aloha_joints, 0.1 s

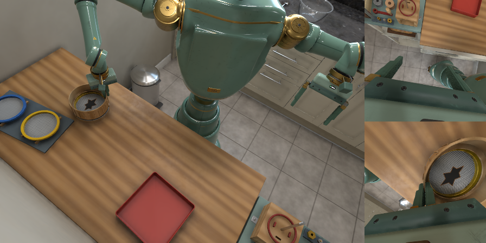R joints 58 112 -90 128 -119 64 -30, 207 -488 78, 0 0 -100, 54 -84 0, 4. L joints 68 77 -35 135 -121 114 -14, 367 289 322, 34 -21 -92, -55 -83 -2, 110. Torso joints 386. Base. Camera 849 -188 891, -55 6 -83, -7 99 12
[1.182, 1.335, -0.607, 2.363, -2.120, 1.989, -0.252, 1.00, 1.007, 1.947, -1.572, 2.237, -2.083, 1.117, -0.515, 0.03, 0.386, 0.000, 0.000, 0.000]

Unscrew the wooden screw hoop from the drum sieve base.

[1.181, 1.336, -0.607, 2.363, -2.120, 1.988, -0.252, 1.00, 1.006, 1.946, -1.572, 2.236, -2.083, 1.117, -0.514, 0.25, 0.386, 0.000, 0.000, 0.000]
